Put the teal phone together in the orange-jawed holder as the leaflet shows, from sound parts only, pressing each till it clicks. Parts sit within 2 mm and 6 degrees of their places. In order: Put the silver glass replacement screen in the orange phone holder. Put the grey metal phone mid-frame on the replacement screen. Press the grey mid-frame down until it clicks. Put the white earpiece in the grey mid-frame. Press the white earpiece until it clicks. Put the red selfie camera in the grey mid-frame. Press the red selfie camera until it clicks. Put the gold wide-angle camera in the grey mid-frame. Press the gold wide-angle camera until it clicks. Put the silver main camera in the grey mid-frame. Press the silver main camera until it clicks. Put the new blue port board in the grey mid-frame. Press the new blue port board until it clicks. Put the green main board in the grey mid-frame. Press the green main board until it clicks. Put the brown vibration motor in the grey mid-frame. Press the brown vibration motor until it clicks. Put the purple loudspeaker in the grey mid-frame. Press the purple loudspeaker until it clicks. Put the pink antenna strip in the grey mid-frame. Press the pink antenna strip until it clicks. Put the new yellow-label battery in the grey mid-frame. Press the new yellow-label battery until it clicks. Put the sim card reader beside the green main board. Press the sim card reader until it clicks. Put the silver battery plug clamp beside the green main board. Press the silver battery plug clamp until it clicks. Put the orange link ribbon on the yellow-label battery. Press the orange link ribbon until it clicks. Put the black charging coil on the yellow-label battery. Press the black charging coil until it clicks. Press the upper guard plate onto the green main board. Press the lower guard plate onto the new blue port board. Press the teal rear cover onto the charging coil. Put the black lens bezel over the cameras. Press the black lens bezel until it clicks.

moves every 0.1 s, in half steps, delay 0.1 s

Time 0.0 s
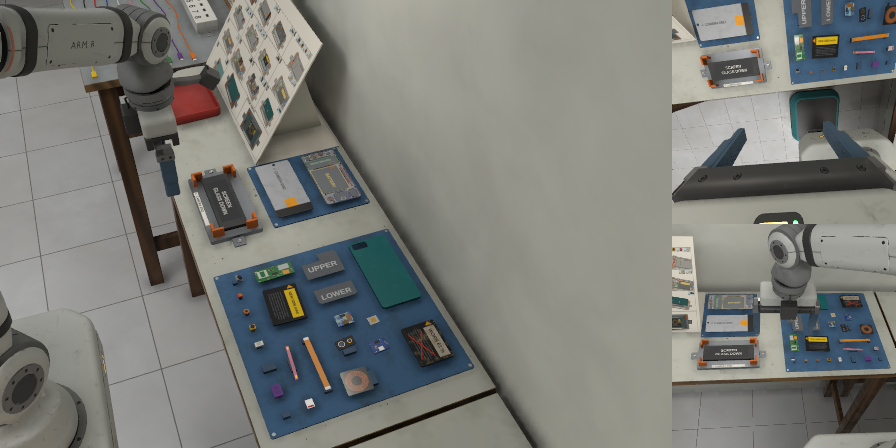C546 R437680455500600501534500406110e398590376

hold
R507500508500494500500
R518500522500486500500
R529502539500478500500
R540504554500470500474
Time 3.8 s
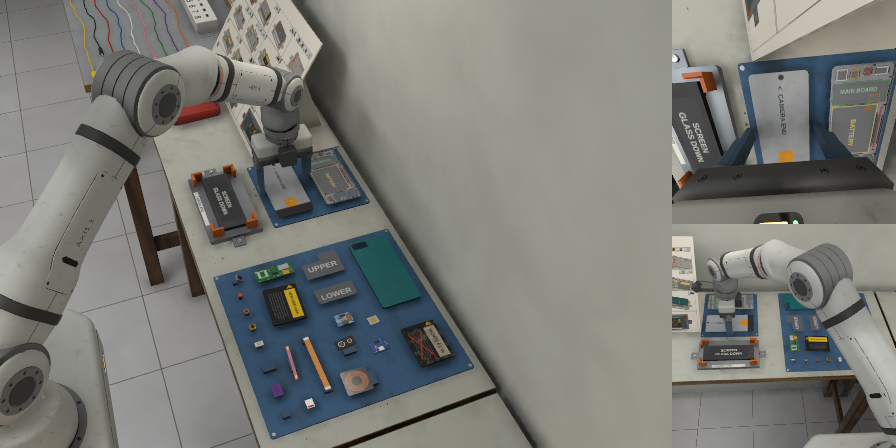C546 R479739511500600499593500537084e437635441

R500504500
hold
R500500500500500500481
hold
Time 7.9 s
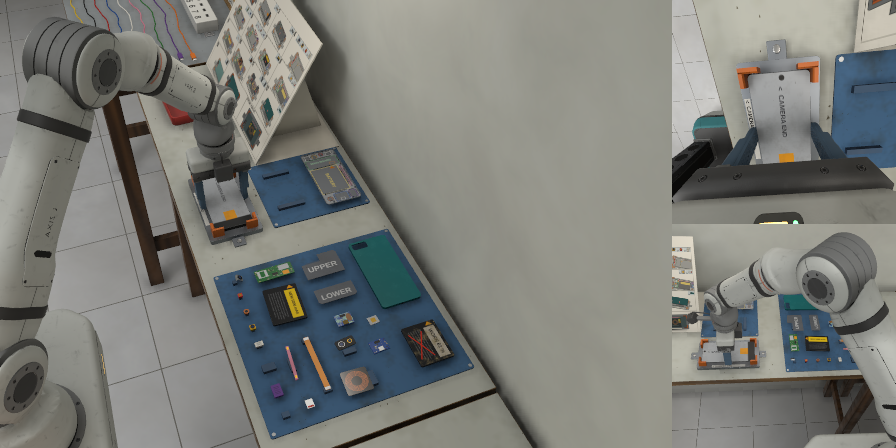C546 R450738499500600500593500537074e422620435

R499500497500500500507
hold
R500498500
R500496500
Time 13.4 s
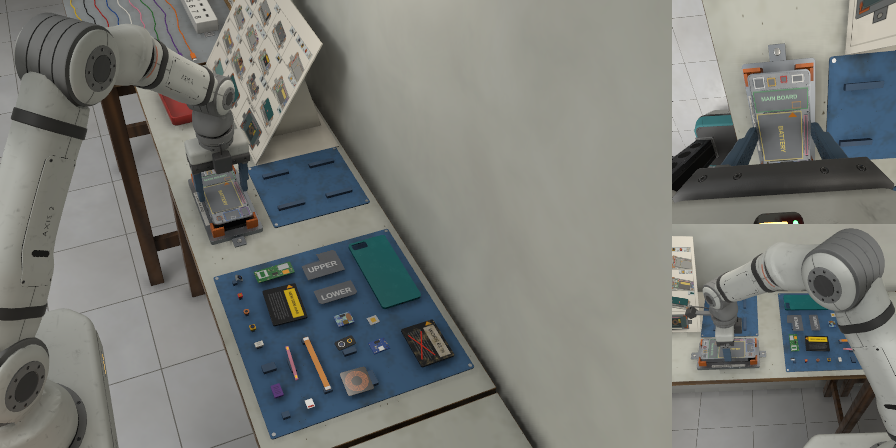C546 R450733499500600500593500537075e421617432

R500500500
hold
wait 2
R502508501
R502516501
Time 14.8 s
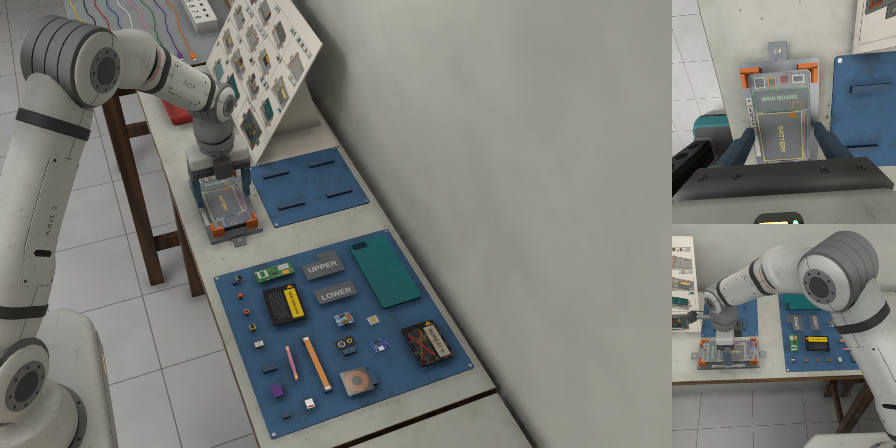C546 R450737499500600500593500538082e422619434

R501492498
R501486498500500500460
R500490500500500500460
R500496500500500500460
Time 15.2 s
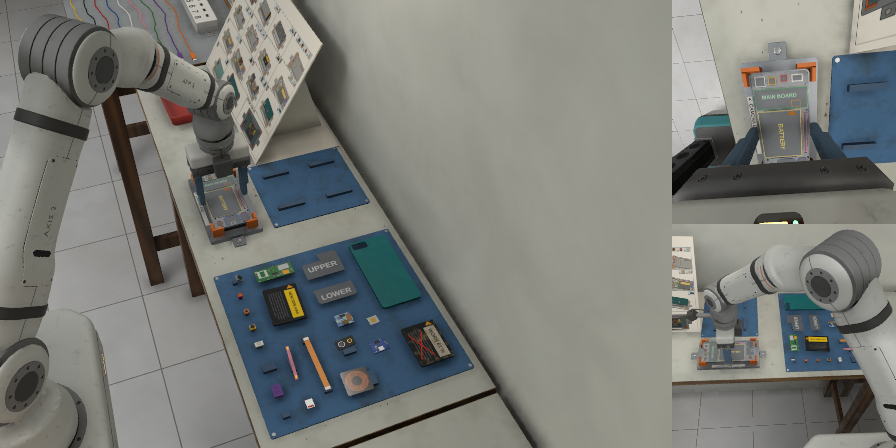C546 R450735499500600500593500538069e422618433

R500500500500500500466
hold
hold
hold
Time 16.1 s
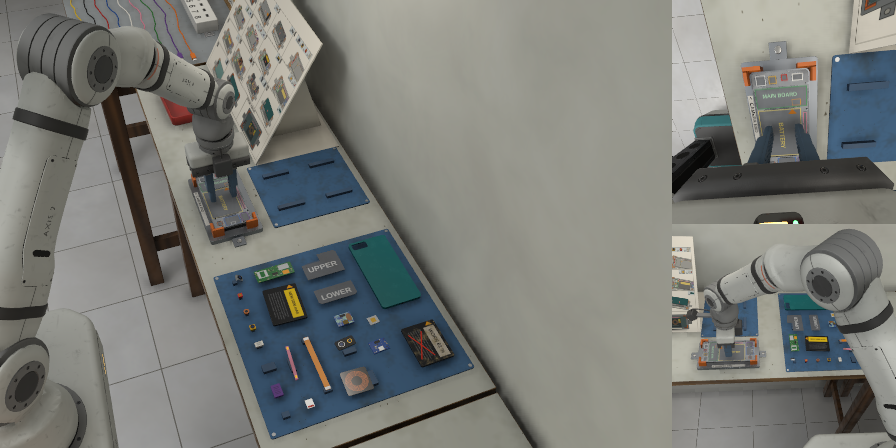C546 R450735498500600500593500538030e422617432

R500506496
R500510500
R500512500
R498512499
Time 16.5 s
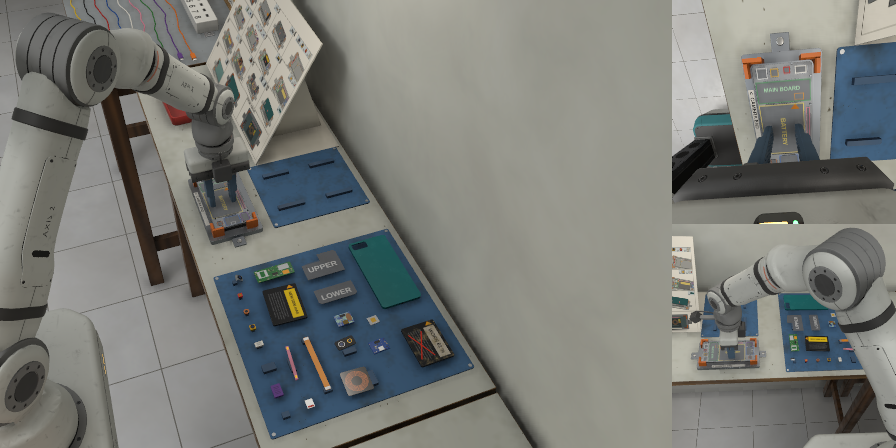C546 R450736496500600500593500538030e422617432

R498516499
R498522499
R499526497
R499530497
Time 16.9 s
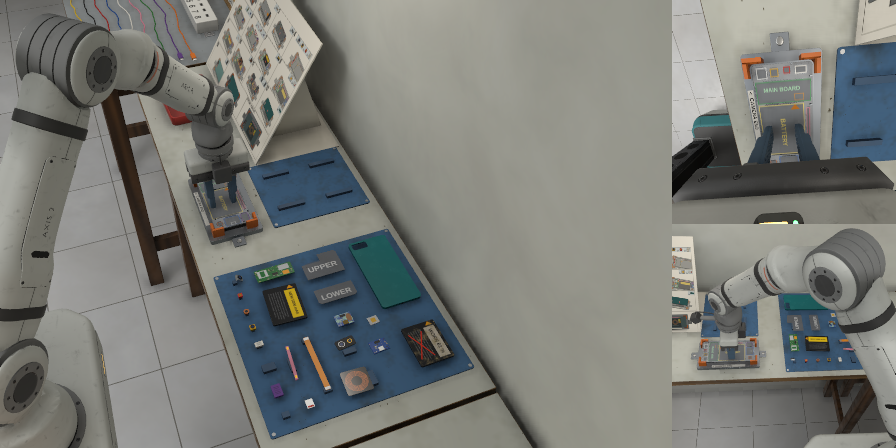C546 R450737496500600501593499538030e422617432

R498534499
hold
hold
R498516499
R498496499
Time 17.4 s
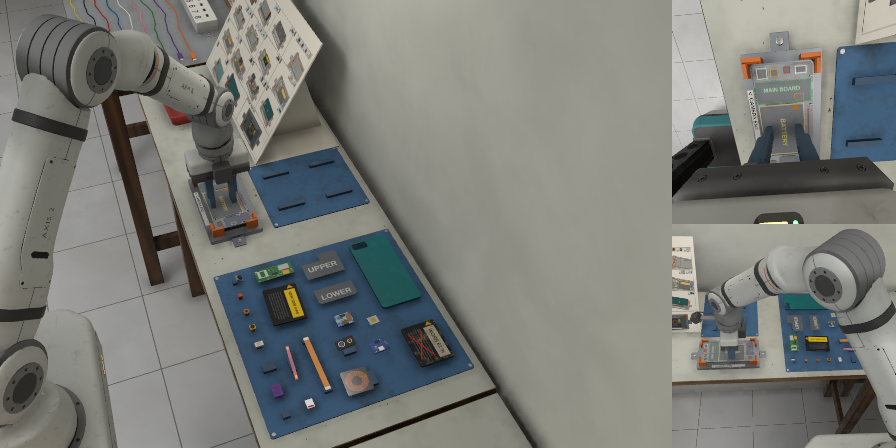C546 R450737496500600501593499538030e422618432

R499478497497504501500
R499458497500510500500
R505442494500522500500
R510434485500532500488
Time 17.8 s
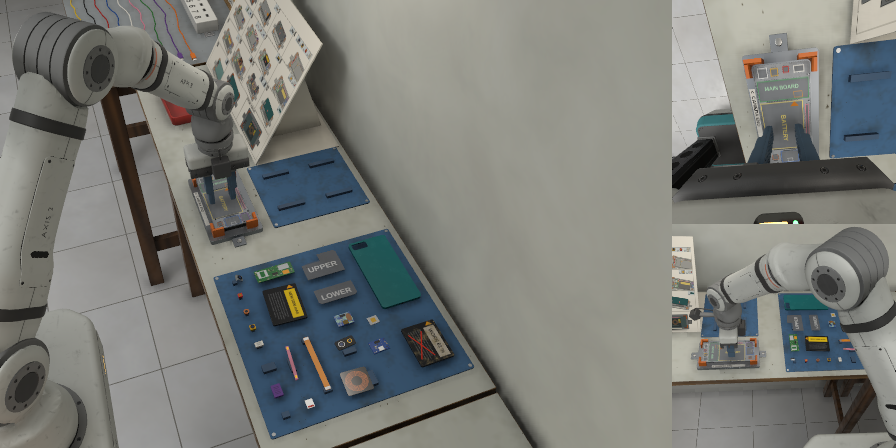C546 R450732496500600500594500535030e421615430

R516432472500536500500
R521438463500536500500
R527448455500536500500
R530456450500538500500
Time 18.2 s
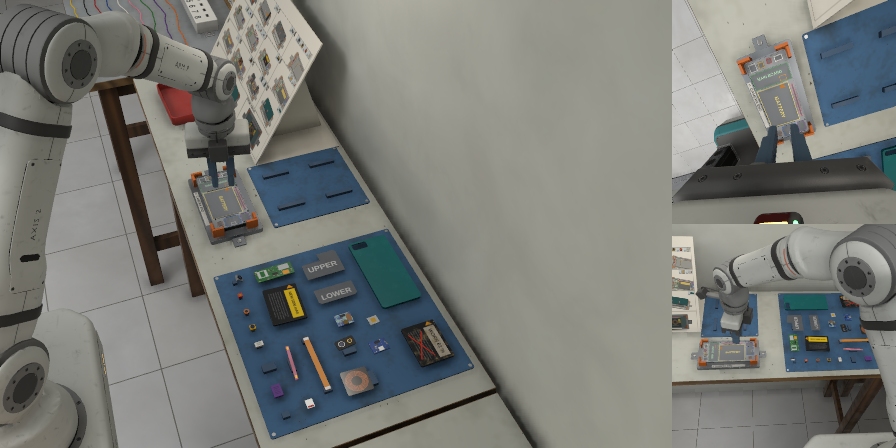C546 R453719491500600500599500510018e420609421

R532462445500538500500
R534468441498536499500
R535474439498536499500
R536478437500536500500
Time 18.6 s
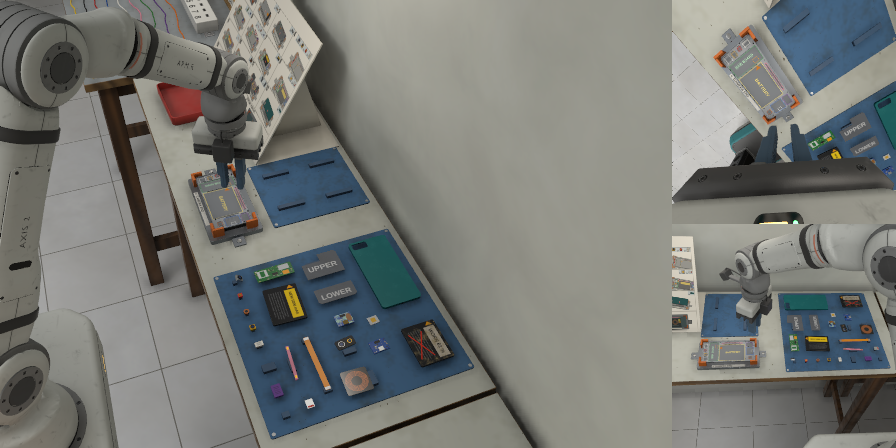C546 R460710479500600500598500482018e420603411

R537484436500536500500
R539486437498538499500
R539490437498538499500
R537492436500536500500
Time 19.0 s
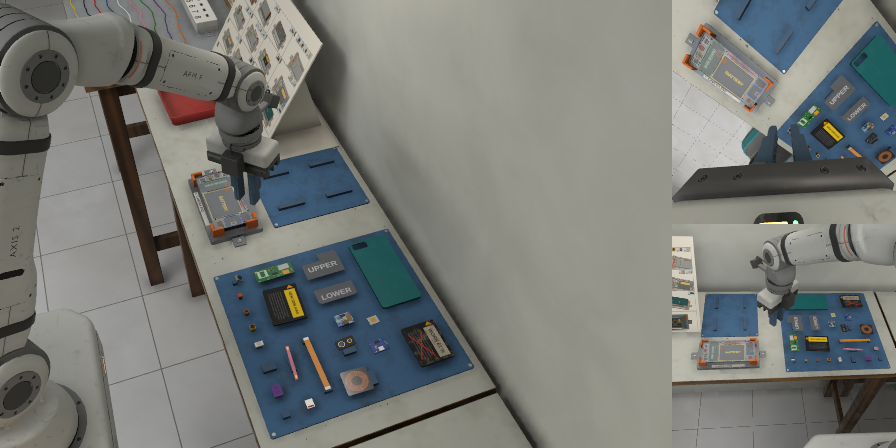C546 R466707467500600500592500460018e420599403

R537494436500536500500
R537496436498536499500
R539498435498536499500
R539498435500536500500
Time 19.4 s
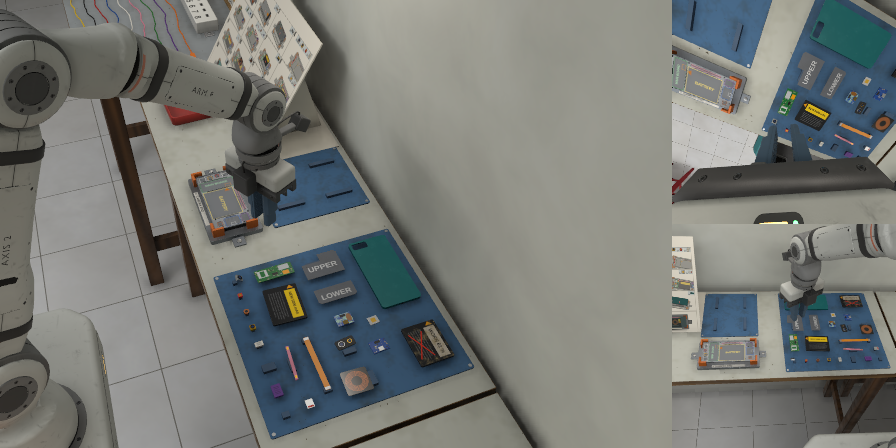C546 R476705452500600500575500434018e421597396

R538498434500538500500
R537500436500538500500
R536500437498536499500
R534500441498532499500
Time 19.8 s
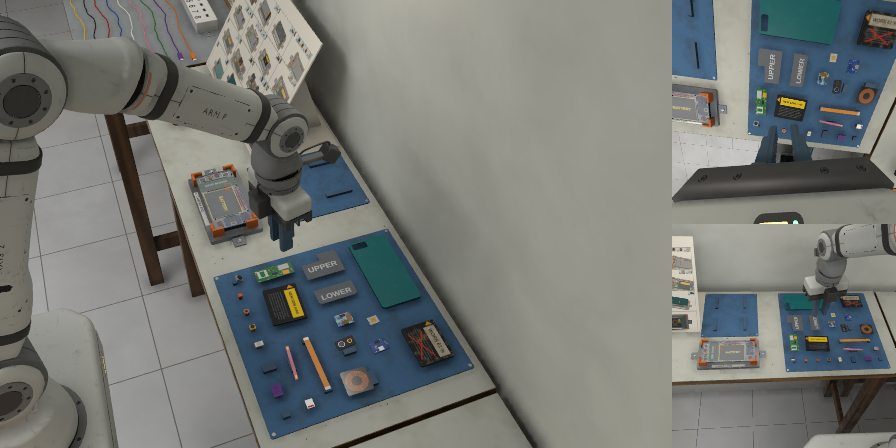C546 R483705439500600500556500417018e422596390

R526500457500522500500
R516500472500512500500
R509500487
R502498496
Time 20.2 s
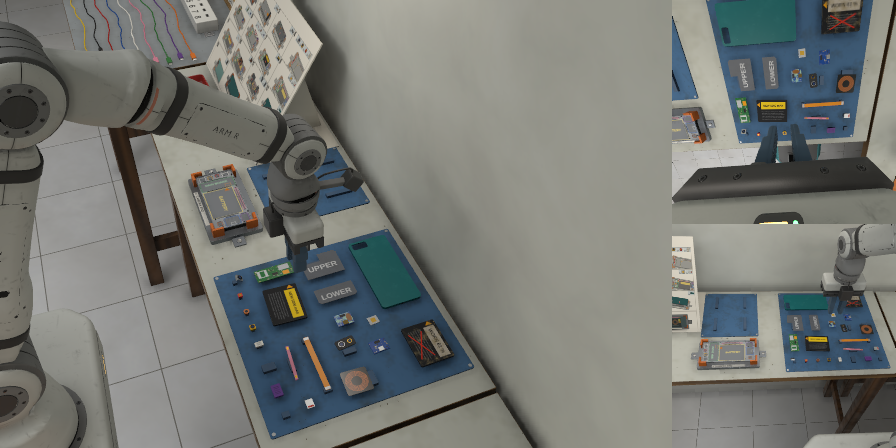C546 R489705428500600500538501408018e424596387

hold
hold
R500500500
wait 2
R487500489498500504500
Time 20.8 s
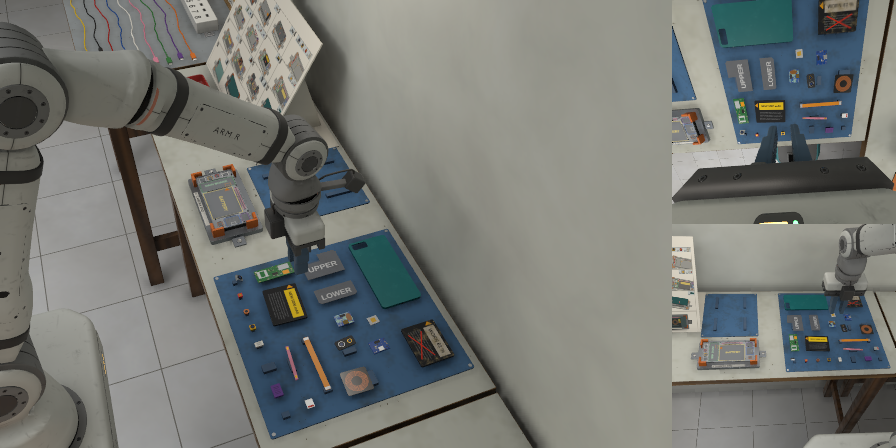C546 R490705428500600500538500407018e424596387

R472504479496500509500
R455510464494500517500
R445522454491500522500
R443542453490500524500
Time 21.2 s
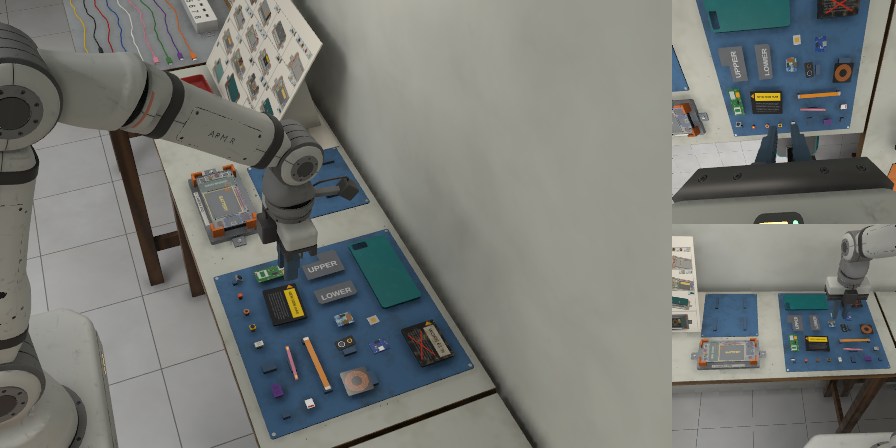C546 R484706423493600497538500407018e423595386

R445562459489500526500
R456578467488500528500
R471584477489500526500
R484580487491500522500
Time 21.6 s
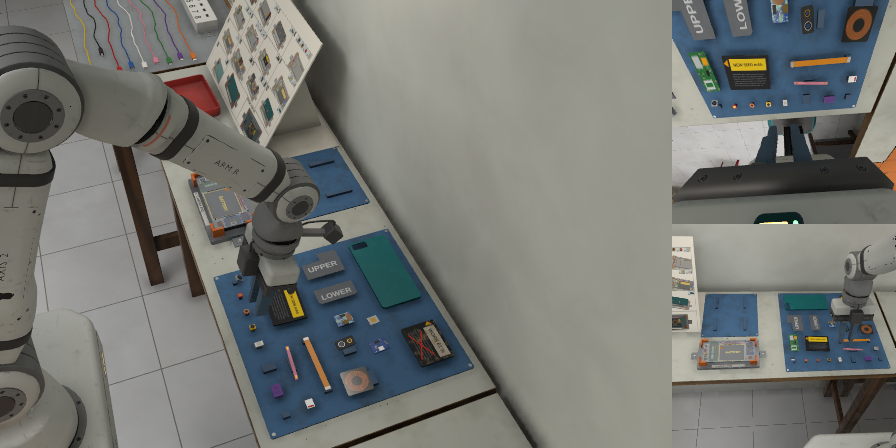C546 R473718415475596490538500407018e429598388

R492568494493498519500
R496548496494498513500
R499530497496500507500
R500512500
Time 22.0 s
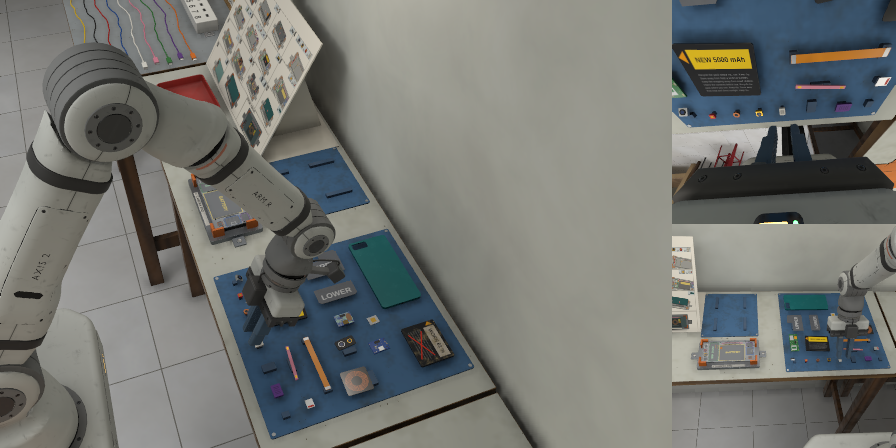C546 R471733413462591484539500408018e443606395

hold
hold
hold
hold
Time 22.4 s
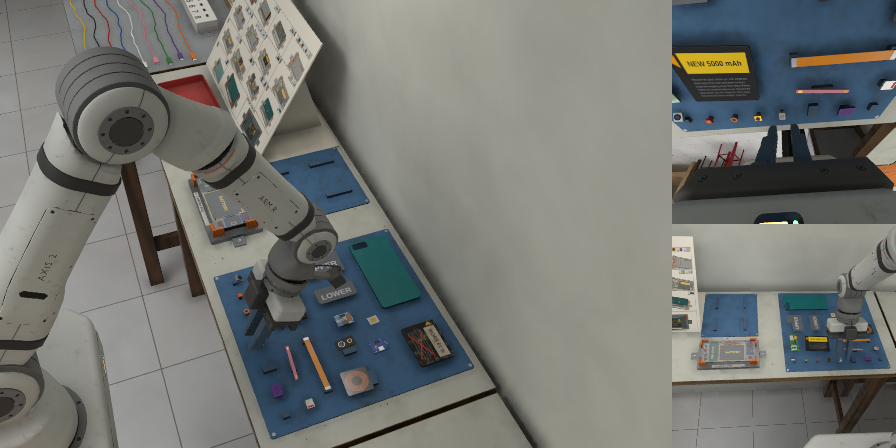C546 R471735413461590484538500408018e445608396

R499508502500502500500
R499516502500504500500
R499518502
R498512499
R498506499
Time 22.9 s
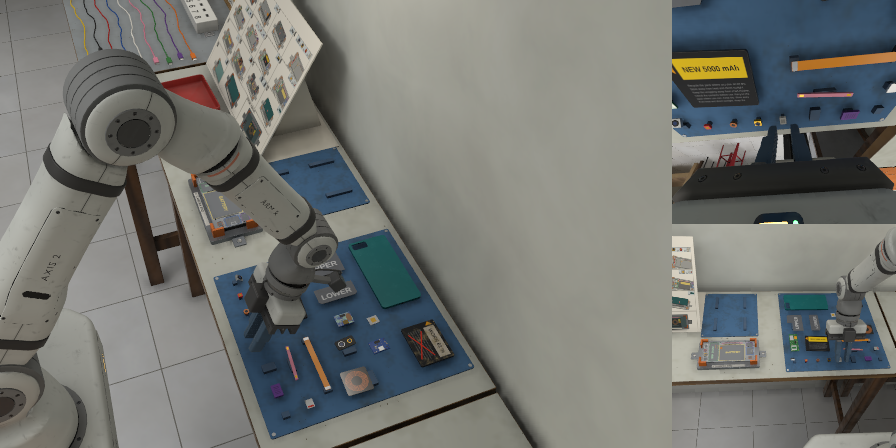C546 R471737413460590484537500407018e446609397

R500504500
hold
hold
R500500500500500500489
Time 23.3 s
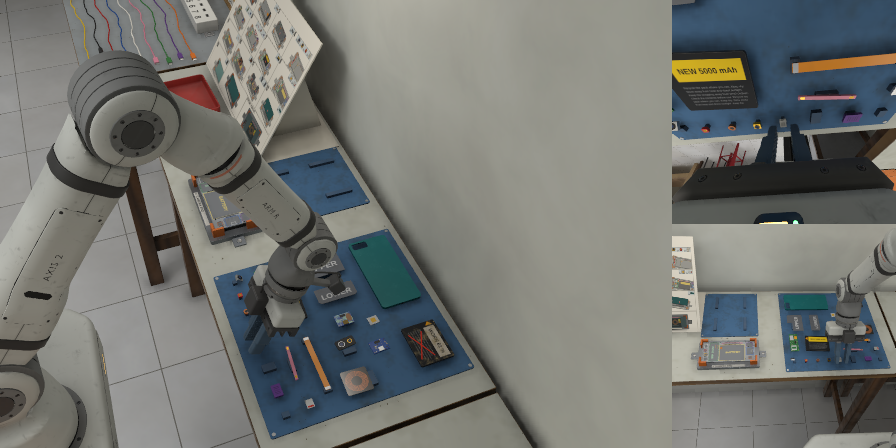C546 R471738413460590484537500407018e447609397

hold
hold
hold
hold
hold
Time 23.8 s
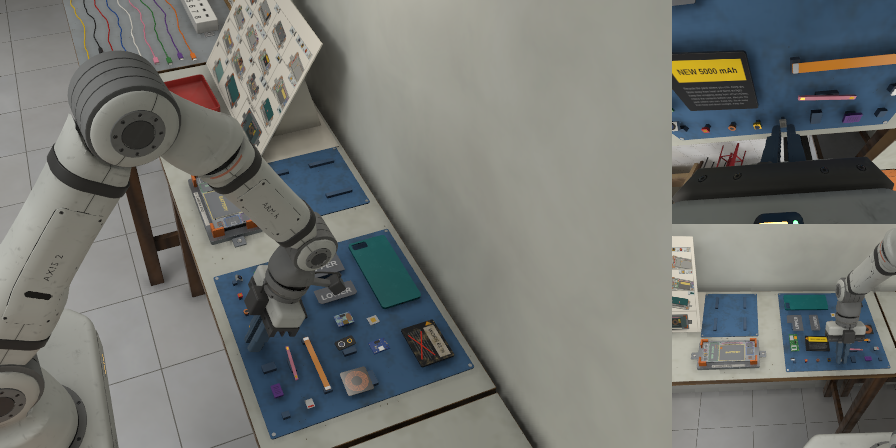C546 R471738413460590484537500407008e447610397

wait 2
R498480504
R497462514
R489456544
R482464576
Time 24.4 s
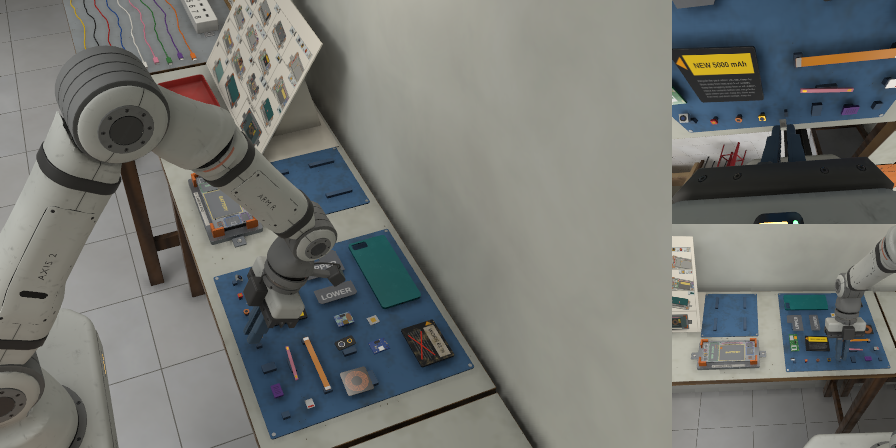C546 R470733415460591485537500407008e444608396

R476478597
R473492607500500500500
R472500609
R472502609
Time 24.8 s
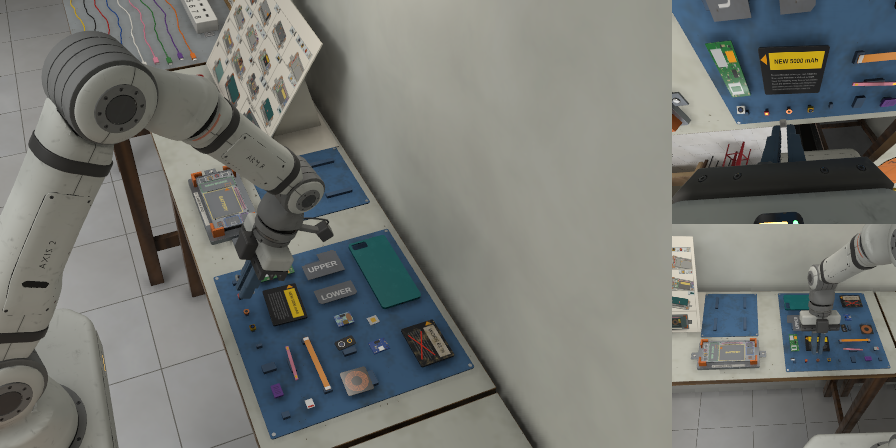C546 R466729433461591484537500407008e440608404

R475500608
R475500608
R474502610
R472502609
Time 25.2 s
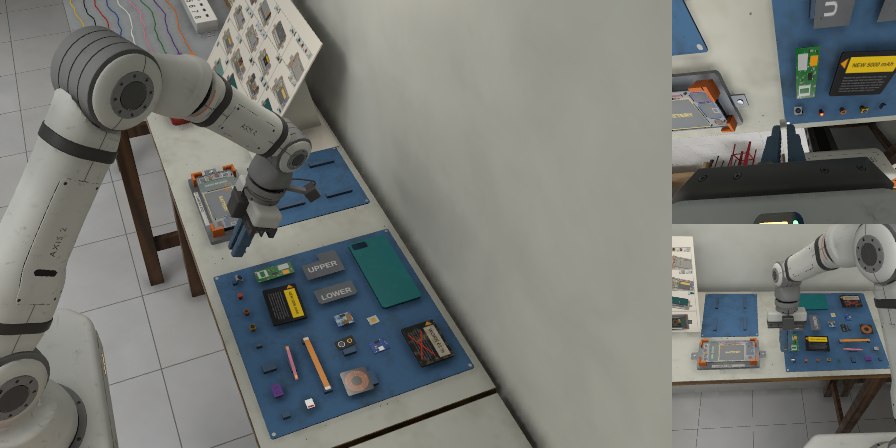C546 R460729457461591484537500407008e438613416

R472500609
R475500608
R475500608
R474502610
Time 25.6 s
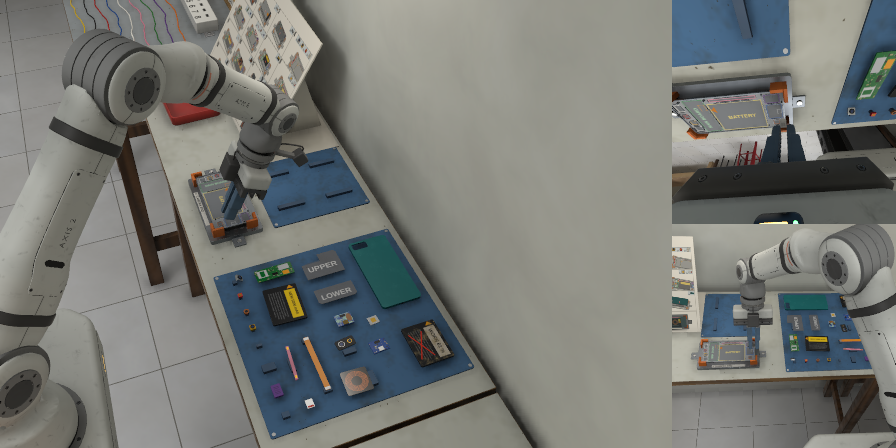C546 R454729483461590484537500407008e435621428

R472502609
R474502605
R477504598
R479508586
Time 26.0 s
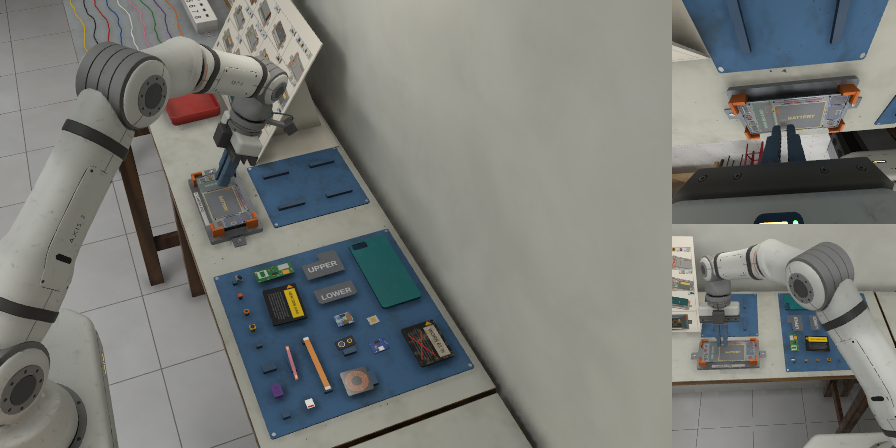C546 R448729506460590484537500407008e433632441

R486514558
R493518528
R498512508
hold
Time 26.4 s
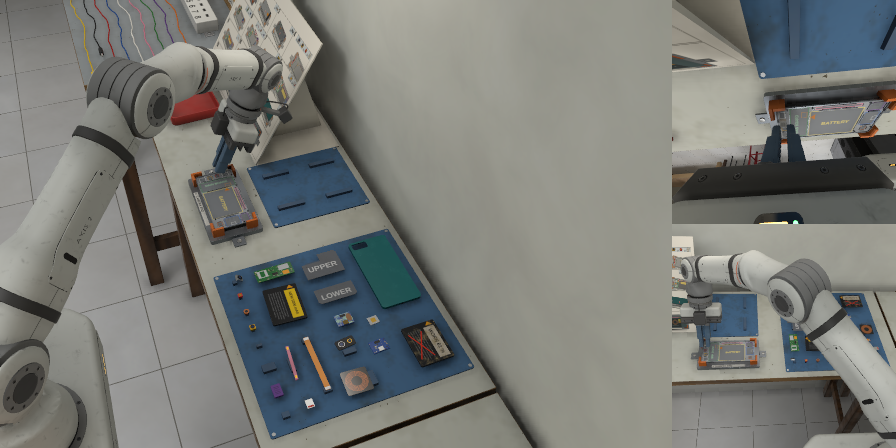C546 R445732516460590484537500407008e432642449

R500500500
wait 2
R500506500
R500512500
R500514500
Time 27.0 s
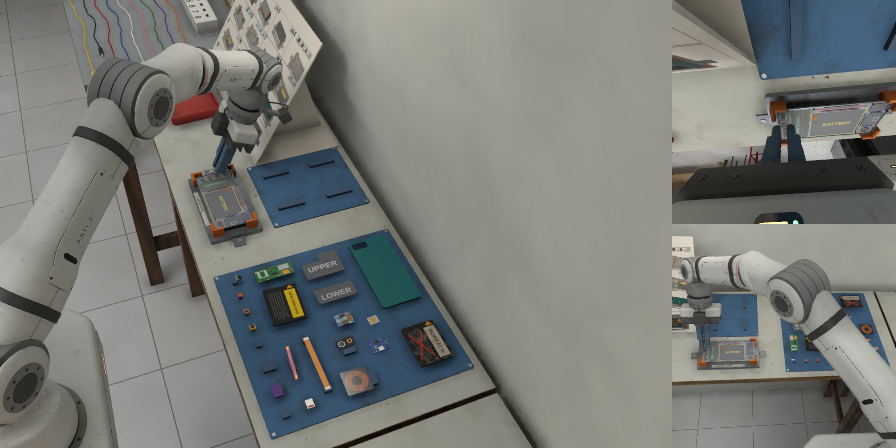C546 R445733517460590485537500407008e432643449

R500508500
R500504500
R500502500500500500505
hold
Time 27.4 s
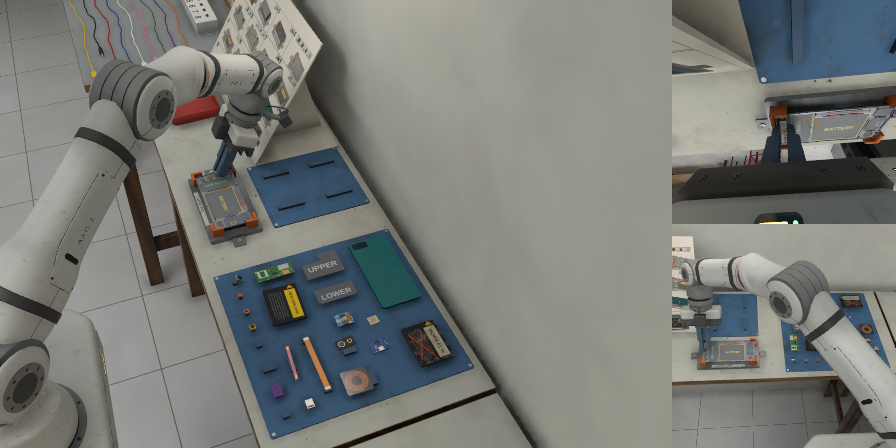C546 R446735517460590485537500407008e433644449

hold
hold
R499500502
R500492500
R500486500502500496500
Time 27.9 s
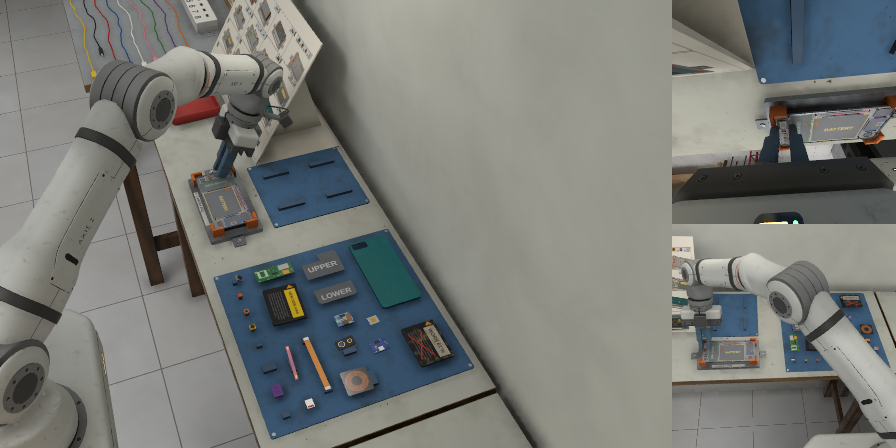C546 R446735517460590484537500407013e433644449

R503488499506500483500
R505496498510498471494
R507500499513498464500
R510502498516500463500
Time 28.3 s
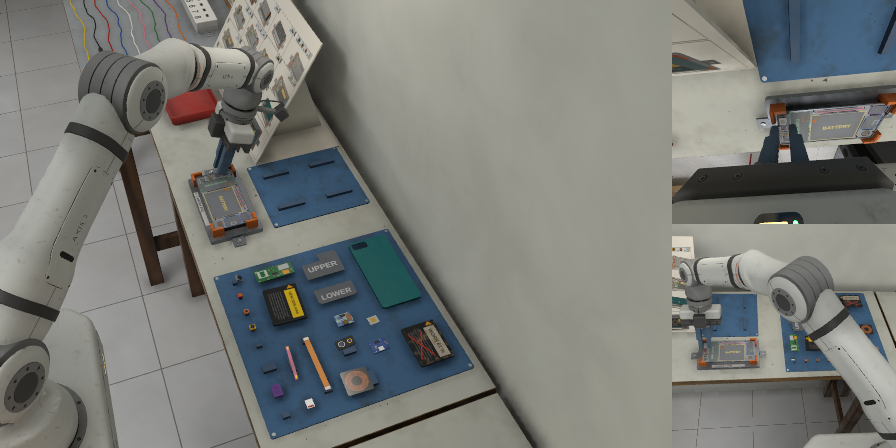C546 R446733517470595488537500407013e429638447

R508500497516500463500
R508500497513500466500
R504500500508500479500
R502500501504500493500
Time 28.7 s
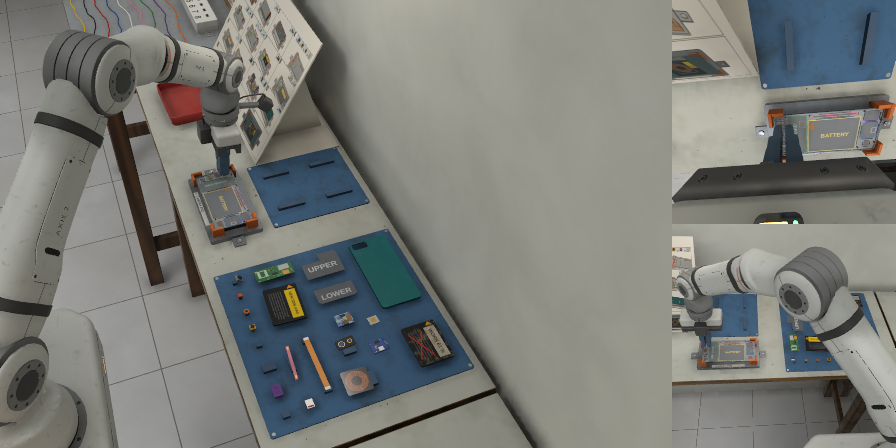C546 R448734516493600498537500407004e422628443

hold
R500498500500500500495
hold
hold
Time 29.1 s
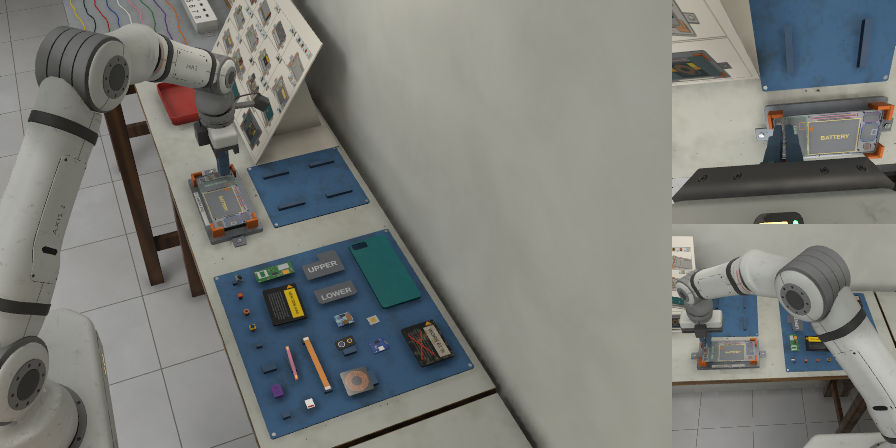C546 R448734516500600500537500407003e421627442

hold
hold
R500504500
R500510500
R500512500
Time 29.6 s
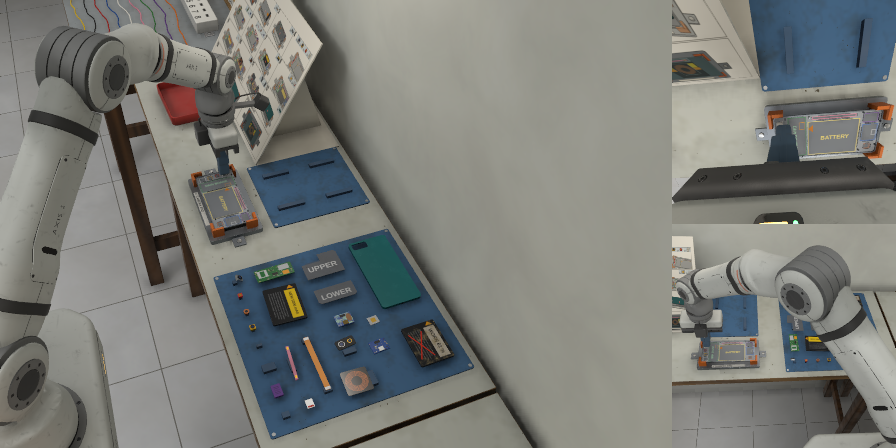C546 R448734516499600500537500407000e421627442

R500510500
R498510499
R498512499
R498516499
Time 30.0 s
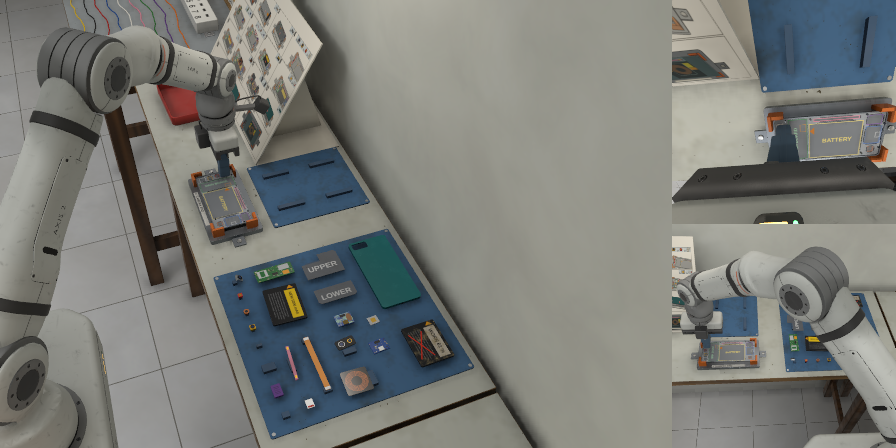C546 R448736516500600501537501407000e422628443

R498520499498500499500
hold
hold
R498508499
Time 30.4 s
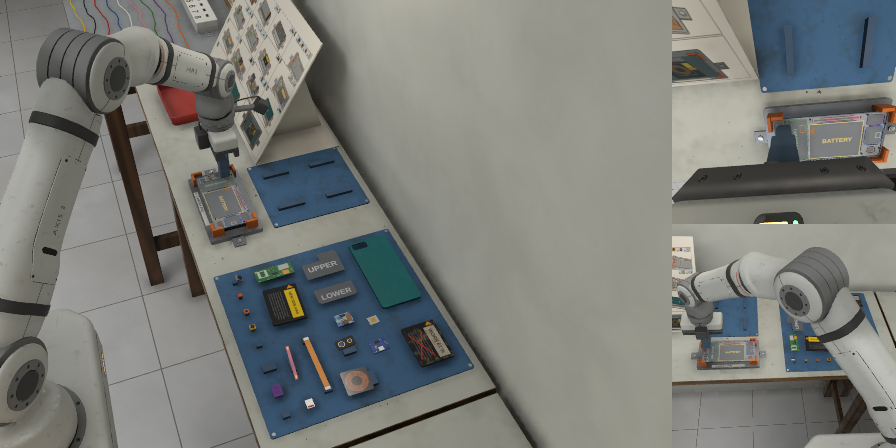C546 R448736516501600501537500407000e421628443

R498496499
R501482494
R502468483
R508472453
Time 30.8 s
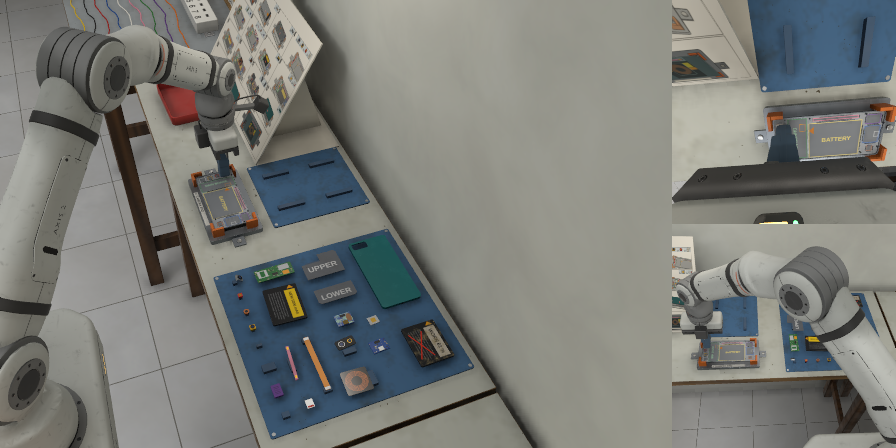C546 R448735516500600500537500407000e421627442

R515484420500500500517
R521492401500498500500
R521496396
R519500395
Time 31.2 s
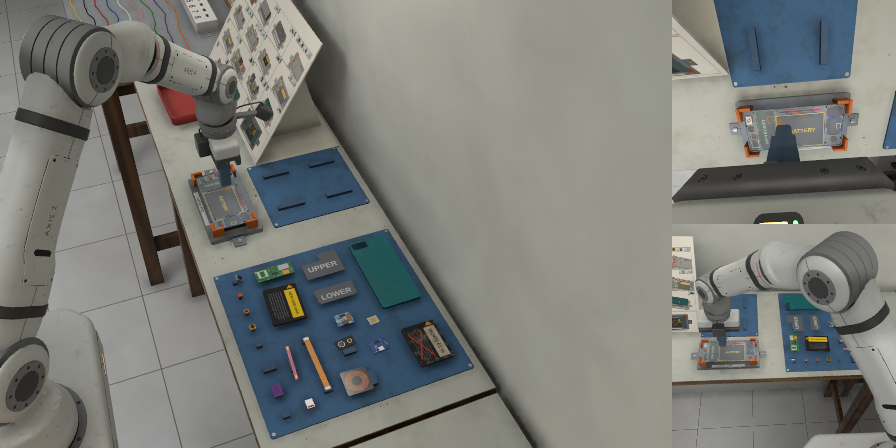C546 R451730501500600500538500407003e422617432

R519500395
R519498395
R521498396499498502500
R521500396
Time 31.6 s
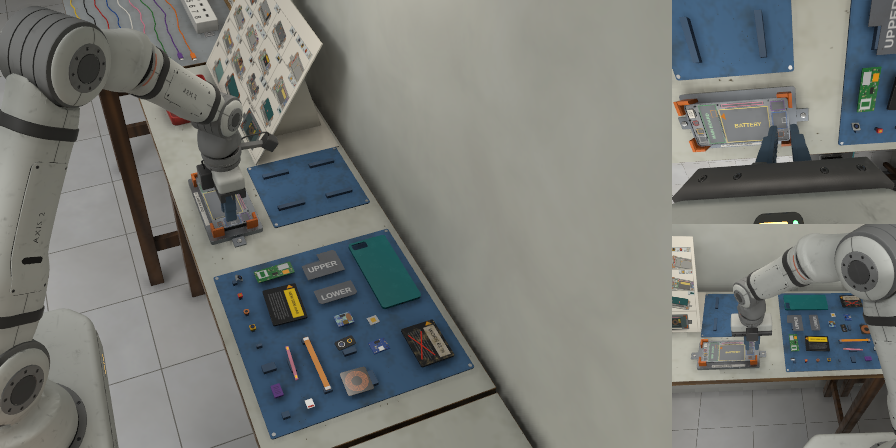C546 R456731479500600500538500408017e423608420

R522500394
R519500395
R520502398498498499500
R517510408
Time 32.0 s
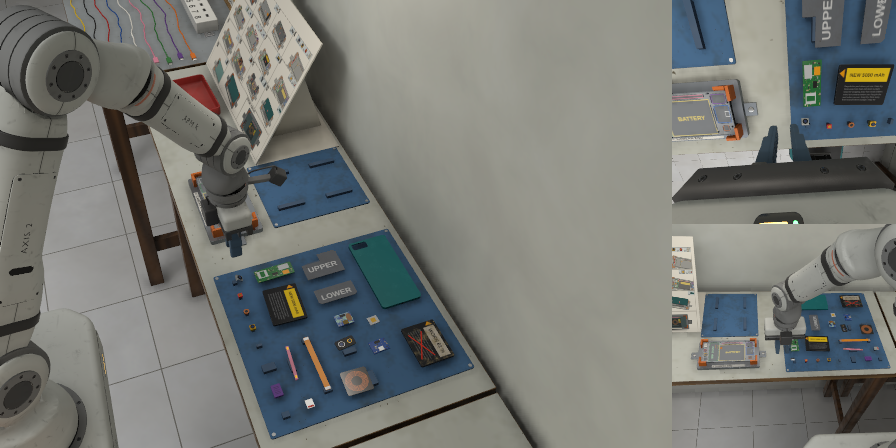C546 R460731456499600501539501408017e424602407

R514518424
R508522453
R505520478
R503512495
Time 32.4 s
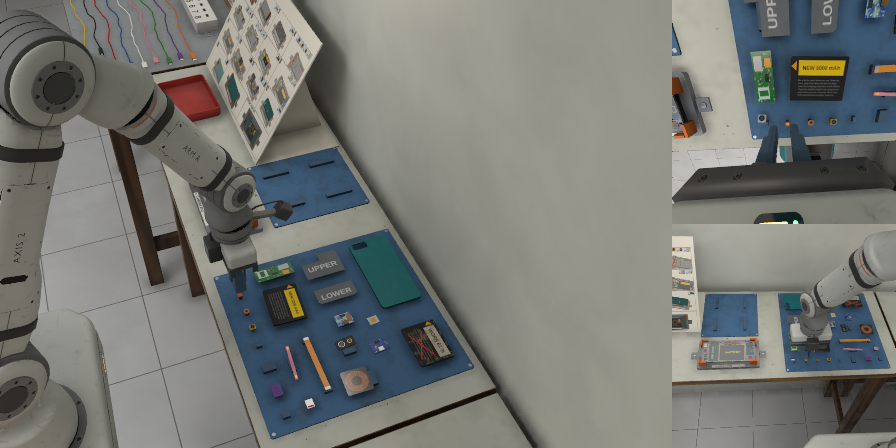C546 R463734440500600500540500408017e425600401

R501504498
hold
hold
hold
R495508497
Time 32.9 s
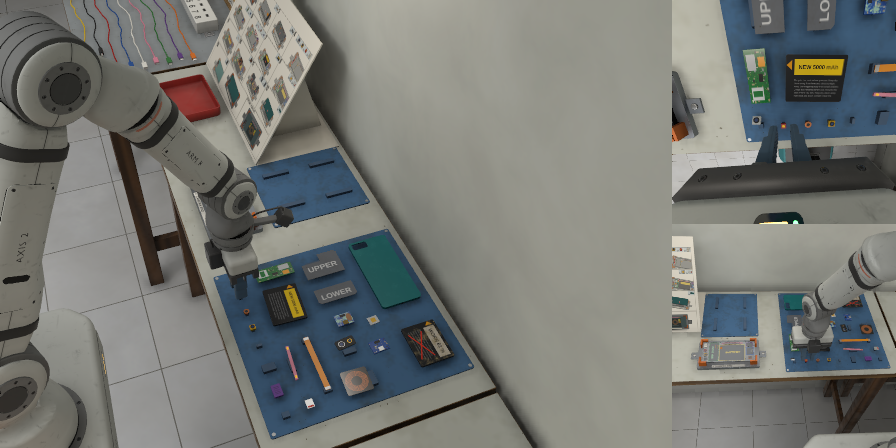C546 R463736439500600500540500408017e426601402

R491516496500502500500
R493516496
R498512499
R500508500
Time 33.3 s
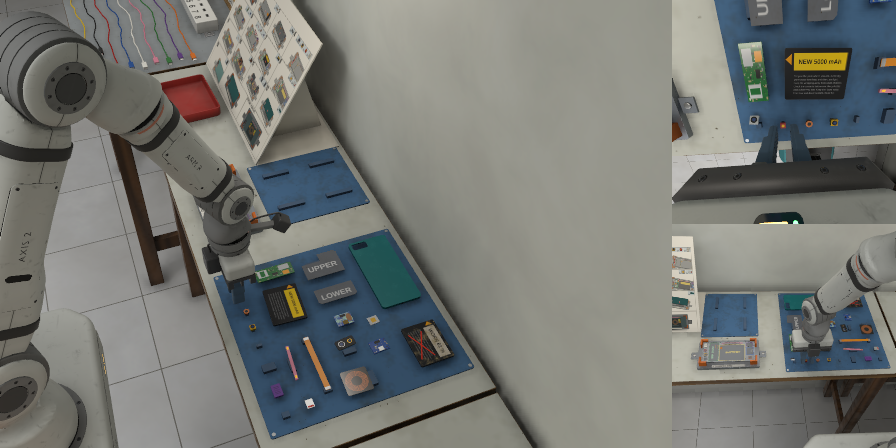C546 R462738439500600500539500408017e427602403

R500504500
R500502500
R500500500500500500490
hold
hold
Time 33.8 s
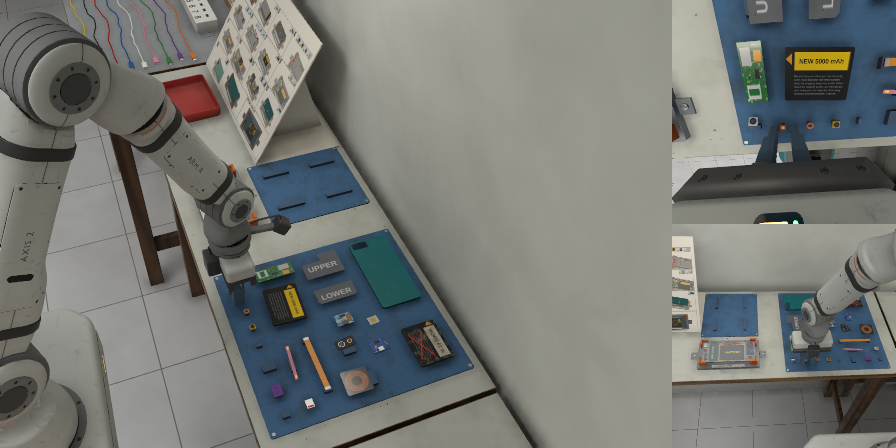C546 R462739439500600500539500408017e428602404

hold
hold
hold
R500500500500500500497
